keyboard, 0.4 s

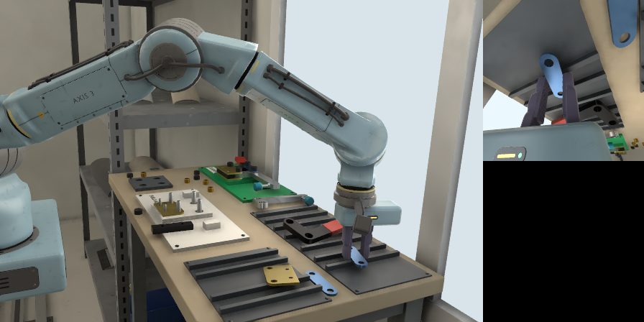R 197 330 710, 0 100 1, -99 0 -11, 21. Base. Camera 352, 1 24 97, 100 -3 0

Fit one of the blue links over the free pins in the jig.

> a39 r30 w47 x21
